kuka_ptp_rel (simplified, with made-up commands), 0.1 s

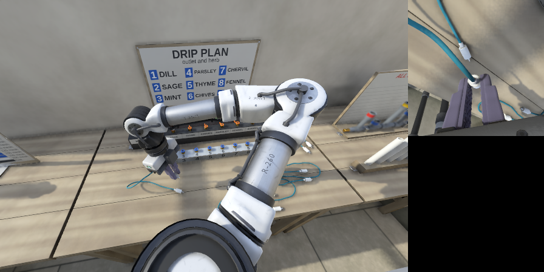R joints 51 110 -88 134 -67 94 -156, 528 47 106, -17 -26 -95, 83 -55 0, 12. Torso joints 582. Base. Head -9 46. Camera 249 -12 574, 68 -11 -72, -15 -99 0

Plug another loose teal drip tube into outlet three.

PTP_REL {A1 5.22, A2 -2.66, A3 1.82, A4 0.98, A5 -4.56, A6 -4.71, A7 0.50}
GRIP(0.3)
